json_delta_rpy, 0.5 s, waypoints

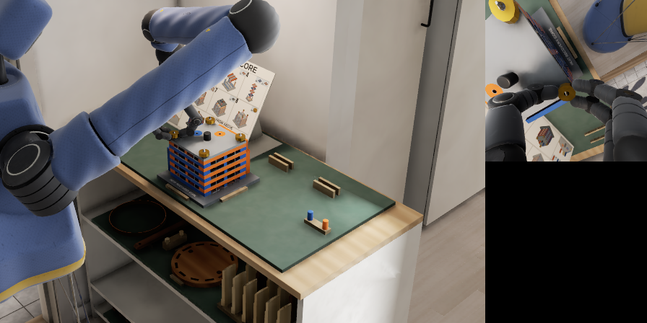R 536 139 158, 1 0 -100, -92 39 -1, 19, tips 0 -23 159, 15 19 160, -15 18 160. Camera -184 -1652 1247, 40 75 -52, 89 -46 0

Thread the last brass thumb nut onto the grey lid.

{"arm": {"position": {"x": 0.4, "y": 0.2, "z": -0.1}, "rotation": {"roll": 0.0, "pitch": 0.7, "yaw": -56.4}, "grip": 0.03, "thumb": {"thumb_x": 0.0, "thumb_y": 6.7, "thumb_z": -2.9}, "index": {"index_x": 0.0, "index_y": -5.7, "index_z": -2.4}, "middle": {"middle_x": 0.0, "middle_y": -6.0, "middle_z": -2.9}}}
